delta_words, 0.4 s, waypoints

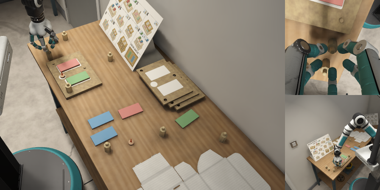R -436 896 1038, 0 100 0, -99 0 13, 41, tips 0 -28 147, 27 -9 147, 17 23 146, -17 23 146, -28 -9 147. Base. Camera 984, 3 77 64, 100 -4 0

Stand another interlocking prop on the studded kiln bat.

R down 16 tipaway 0 close 5t500504499i494502498m497497499r503496499l506502498
